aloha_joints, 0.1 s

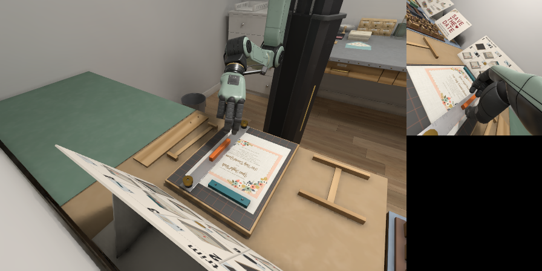R joints -29 -7 122 19 -65 -28, 457 298 91, 23 17 -96, 54 80 27, 36, tips 19 29 149, 31 83 150, 8 84 150, -13 48 79. Torso joints 666. Base. Camera 749 751 476, -31 -72 -62, -91 41 -4
[-0.505, -0.126, 2.127, 0.326, -1.132, -0.496, 0.31, 0.019, 0.029, 0.149, 0.031, 0.083, 0.150, 0.008, 0.084, 0.150, -0.013, 0.048, 0.079, 0.666, 0.000, 0.000, 0.000]

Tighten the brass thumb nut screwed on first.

[-0.456, -0.122, 2.147, 0.436, -1.261, -0.674, 0.31, 0.019, 0.029, 0.149, 0.031, 0.083, 0.150, 0.008, 0.084, 0.150, -0.013, 0.049, 0.080, 0.666, 0.000, 0.000, 0.000]
